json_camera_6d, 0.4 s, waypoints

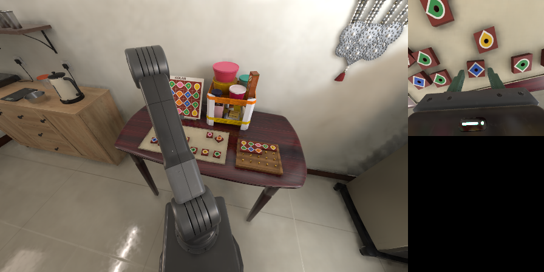R -175 40 930, 0 70 71, 92 28 -28, 54. Base. Camera 734, 0 -70 -71
{"arm": {"position": [-0.175, 0.040, 0.930], "rotation": [0.397, -0.657, 0.641, 0.918, 0.282, -0.280], "gripper": 0.054}, "base": [0.000, 0.000, 0.000]}

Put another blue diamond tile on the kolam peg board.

{"arm": {"position": [-0.175, 0.050, 0.941], "rotation": [0.396, -0.656, 0.642, 0.918, 0.281, -0.279], "gripper": 0.054}, "base": [0.000, 0.000, 0.000]}
